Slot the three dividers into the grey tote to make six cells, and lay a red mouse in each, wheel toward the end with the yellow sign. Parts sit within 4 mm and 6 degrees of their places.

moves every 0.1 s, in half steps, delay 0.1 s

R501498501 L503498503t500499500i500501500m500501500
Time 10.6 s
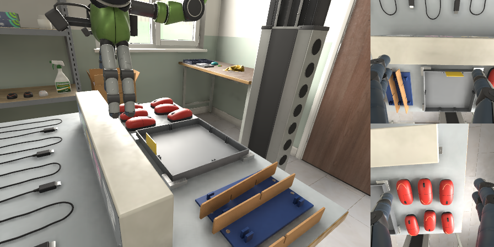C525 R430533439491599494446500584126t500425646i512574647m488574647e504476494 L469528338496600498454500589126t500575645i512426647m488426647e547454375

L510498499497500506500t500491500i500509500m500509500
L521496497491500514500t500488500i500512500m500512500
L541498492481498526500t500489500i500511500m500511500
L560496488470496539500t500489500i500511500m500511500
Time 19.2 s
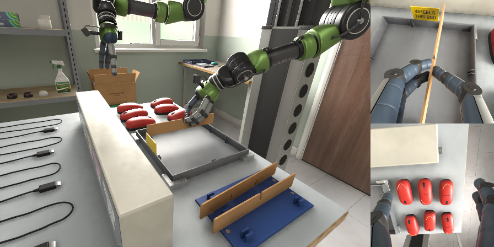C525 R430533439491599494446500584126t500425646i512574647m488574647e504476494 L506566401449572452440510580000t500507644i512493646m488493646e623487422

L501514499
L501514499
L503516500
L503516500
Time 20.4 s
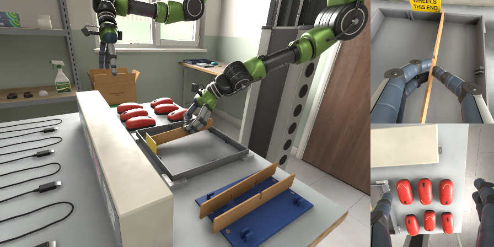C525 R430533439491599494446500584126t500425646i512574647m488574647e504476494 L506573401450571450439512578000t500507644i512493646m488493646e619488422

L504518502
R503498500 L506514500
hold
hold
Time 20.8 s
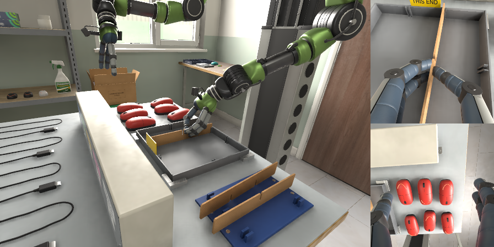C525 R430533439491599494446500584126t500425646i512574647m488574647e504476494 L506576401450571450439512578000t500507644i512493646m488493646e617488422

hold
hold
L501500499500500500500
hold
hold
Lt500476486i500524486
L503498500
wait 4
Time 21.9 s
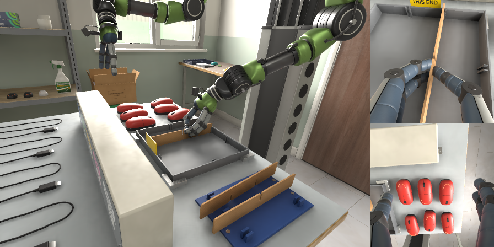C525 R430533439491599494446500584126t500425646i512574647m488574647e504476494 L506576401450571450439512578000t500507644i512493646m488493646e618488422

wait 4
L503500500t500485492i500515492m500514493
L503502500t500497499i500503499m500503499
L504504502t500501500i500499500m500499500
Lt500502500i500497500m500498500
L503504500t500503500i500497500m500497500
Lt500505500i500494500m500495500
Lt500506500m500495500
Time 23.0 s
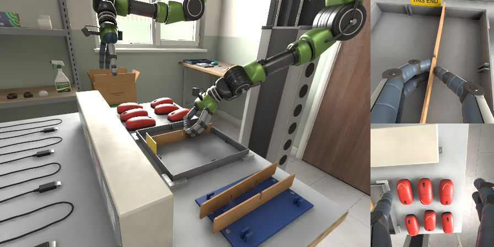C525 R430533439491599494446500584126t500425646i512574647m488574647e504476494 L506577401450571450439512578002t500510645i512491646m488491646e617488422

Lm500496500
Lm500497500
hold
Lt500500501
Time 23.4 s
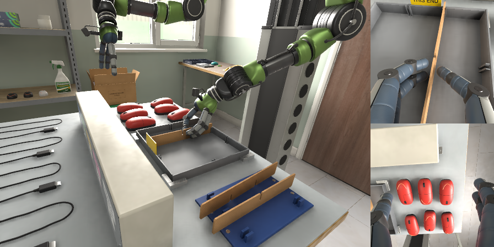C525 R430533439491599494446500584126t500425646i512574647m488574647e504476494 L506577401450571450439512578014t500516645i512486646m488485646e617488422

L501498501
hold
L501496501
L501490501
L501480501
L503466497501500499500
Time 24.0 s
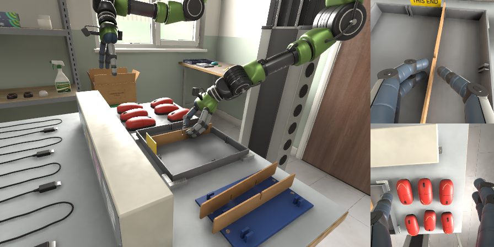C525 R430533439491599494446500584126t500425646i512574647m488574647e504476494 L506576401450571450439512578014t500516646i512486646m488485646e618488422

L507446490504502499500
L518434475510502502500
L534432449518506502500
L547436424524508505500
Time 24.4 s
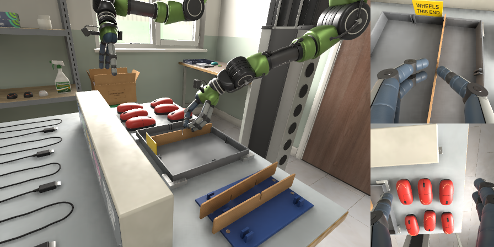C525 R430533439491599494446500584126t500425646i512574647m488574647e504476494 L507568399450573453440510579014t500516646i512486646m488485646e622488423

L557442403528508507500
L565448391522508506500
L568452385514504503500
L572460381504500499500
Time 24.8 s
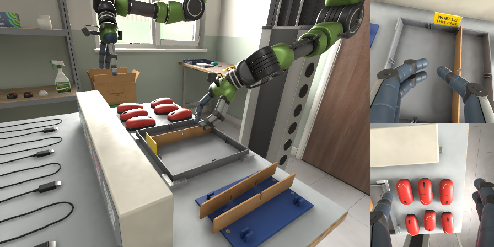C525 R430533439491599494446500584126t500425646i512574647m488574647e504476494 L516560384446577466443497582014t500516646i512486646m488485646e625486432

L574466380496496493500
L576474380489492488500
L576480380482490487500
L575486378479490487500
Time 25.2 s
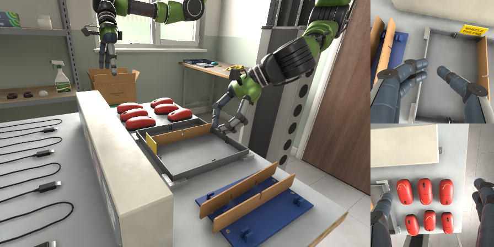C525 R430533439491599494446500584126t500425646i512574647m488574647e504476494 L527554366449578464442500582014t500516646i512486646m488485646e618487437

L577492377481492488500
L577496377485492492500
L574500380
L568502391494498500500
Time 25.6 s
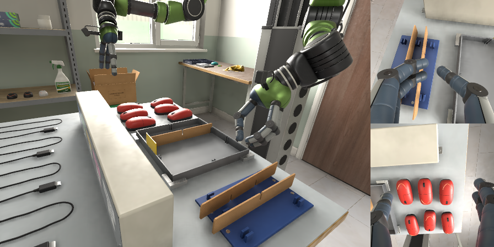C525 R430533439491599494446500584126t500425646i512574647m488574647e504476494 L539553347454576455439510579014t500516646i512485646m488485646e612488435

L555502413499500501500
L540502438500500503500
hold
hold
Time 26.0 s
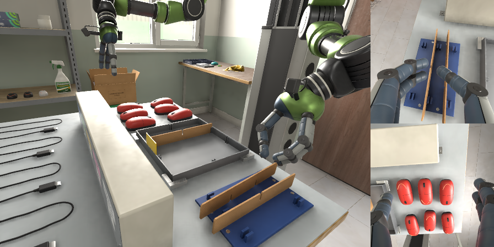C525 R430533439491599494446500584126t500425646i512574647m488574647e504476494 L547553333453575454439510579014t500516646i512485646m488485646e607489427

L506500497
hold
L503498500
hold
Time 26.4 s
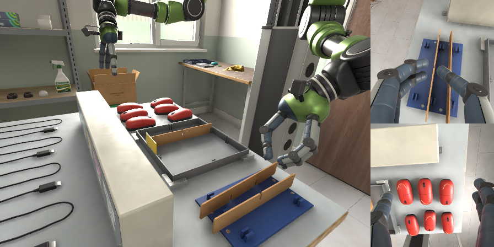C525 R430533439491599494446500584126t500425646i512574647m488574647e504476494 L548553332453575454439510578014t500516646i512485646m488485646e606489425

L501506499501500501500t500499500m500501500
L500528497506500503500
L499554496507500504500
L497572494507500504500
L499578496
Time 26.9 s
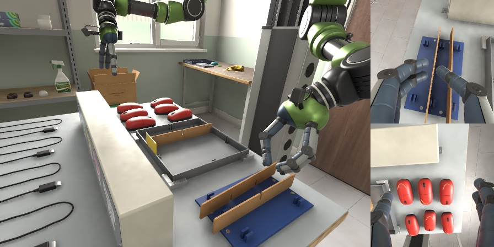C525 R430533439491599494446500584126t500425646i512574647m488574647e504476494 L547558331452576456439507579012t500515646i512485646m488486646e605489423

L500566497
L503552500
L501538501
L501532501
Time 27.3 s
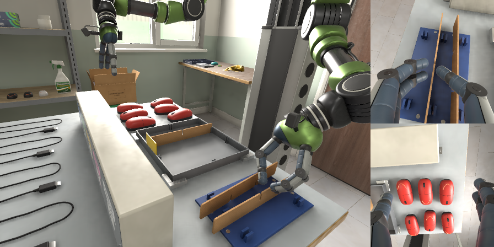C525 R430533439491599494446500584126t500425646i512574647m488574647e504476494 L547569330451576457439505579012t500515646i512485646m488486646e604489417

L501528501
L501526501t500495500i500504500m500504500
L501522501
L501518501t500495500i500505500
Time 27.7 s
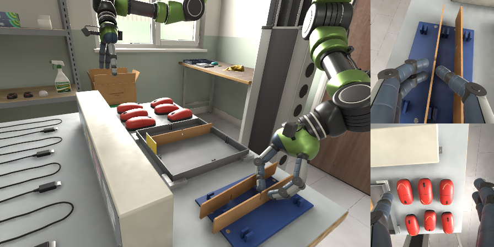C525 R430533439491599494446500584126t500425646i512574647m488574647e504476494 L547573331451576457439505579011t500514646i512486646m488487646e604489415

Lt500494500i500505500m500504500
Lt500495500i500505500m500504500
Lt500498500i500505500m500504500
Lt500496498i500503499m500502499
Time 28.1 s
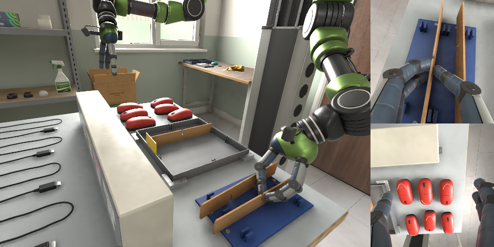C525 R430533439491599494446500584126t500425646i512574647m488574647e504476494 L547575331451576457439505579000t500508646i512491647m488491647e603489414

Lt500484491i500511494m500510495
Lt500474484i500518490m500518491
L501496501t500472481i500522488m500522488
L501484501t500473482
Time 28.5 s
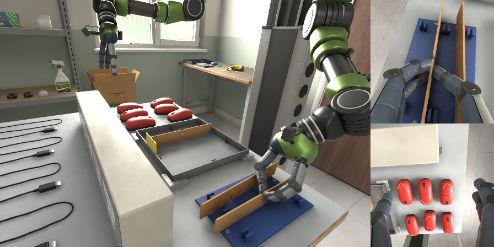C525 R430533439491599494446500584126t500425646i512574647m488574647e504476494 L547575331451576457439505579000t500506644i512492646m488492646e603489414

L501464501t500474483
L500438503
L495422510i500522488
L485418528
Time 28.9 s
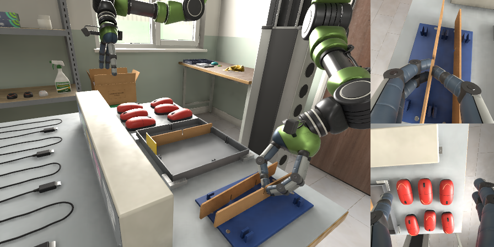C525 R430533439491599494446500584126t500425646i512574647m488574647e504476494 L547570331451576457439505579000t500506644i512492646m488492646e604489416

L473430553
L458448578497502500500
L445464600
L437476614
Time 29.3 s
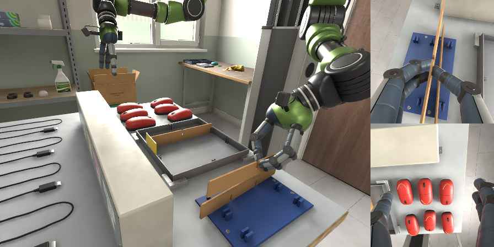C525 R430533439491599495446500584126t500425646i512574647m488574647e504476494 L542559339451576457439506579000t500506644i512492646m488492646e606489425

L435484621497502500500
L433490625497504500500
L433496625496504501500
L433498625496504501500
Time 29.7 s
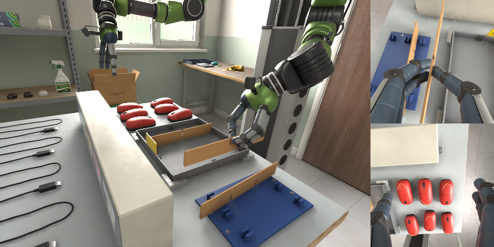C525 R430533439491599494446500584126t500425646i512574647m488574647e504476494 L532557357452576456440508579000t500506644i512492646m488492646e614487436

L435504621t500475484
L439510611497502500500
L450522593
L464536567
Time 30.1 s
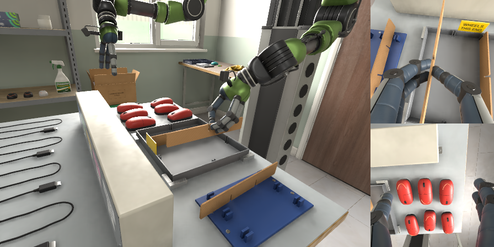C525 R430533439491599494446500584126t500425646i512574647m488574647e504476494 L522558375452575455440510580000t500506644i512492646m488492646e624486436

L479544542
L491540522
L498530510
L501518504
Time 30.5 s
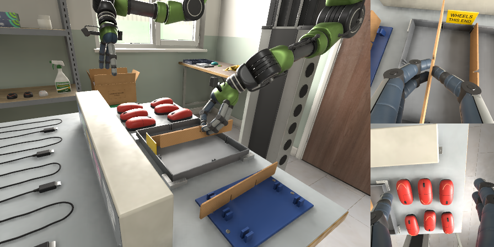C525 R430533439491599494446500584126t500425646i512574647m488574647e504476494 L518564382452575455441510580000t500506644i512492646m488492646e625486432

L501508501500502500500
hold
hold
hold
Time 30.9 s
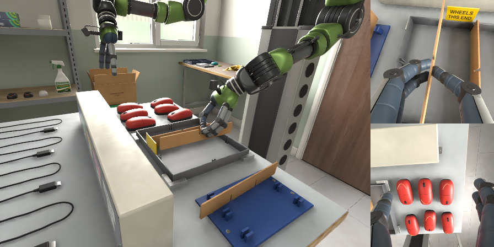C525 R430533439491599494446500584126t500425646i512574647m488574647e504476494 L518566382451575455441510580000t500506644i512492646m488492646e624486431

L501502501
L499506501500498500500
L499510501
L497512503500496500500
L497512503t500475485m500522487
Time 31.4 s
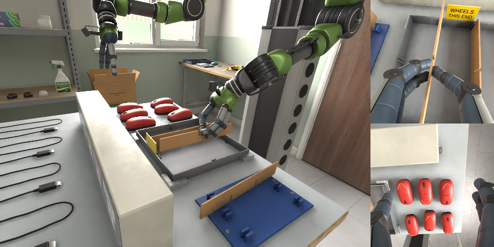C525 R430533439491599494446500584126t500425646i512574647m488574647e504476494 L517567382452575455441510580000t500506644i512492646m488492646e624487431

L497514503
L499514501499498501500
L500514500
L501514501
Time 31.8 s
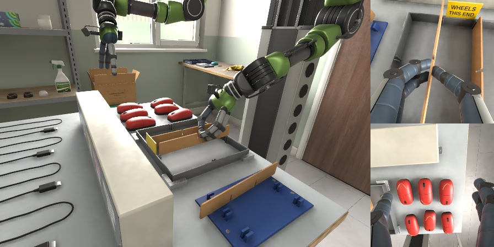C525 R430533439491599494446500584126t500425646i512574647m488574647e504476494 L517569382452575454440510579000t500506644i512492646m488492645e623487430

L503514500
L501514501
L501514501
L501516501
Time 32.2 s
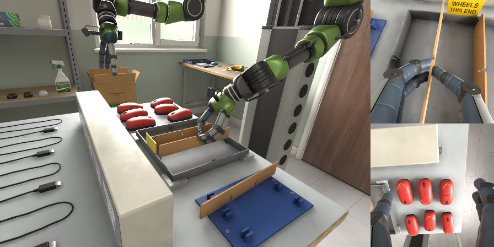C525 R430533439491599494446500584126t500425646i512574647m488574647e504476494 L517571382452574453439510579000t500506644i512492646m488492645e622487429

L503516500
L504516502t500476485i500523487m500522488
L504516502
L504516502
